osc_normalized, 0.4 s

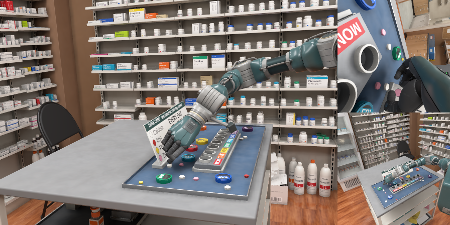R 616 -91 26, 53 -27 -80, 43 90 -2, 15, tips 17 26 107, 17 68 108, 7 44 74, -10 40 66, -22 39 59. Base. Camera 701 883 379, -9 -97 -21, -99 10 -5

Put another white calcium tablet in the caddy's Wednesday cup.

[0.013, -0.005, -0.025, 0.000, 0.000, 0.000, 0.68, 0.000, 0.000, 0.000, 0.000, 0.000, 0.000, 0.000, 0.000, 0.000, 0.000, 0.000, 0.000, 0.000, 0.000, 0.000, 0.000, 0.000, 0.000]
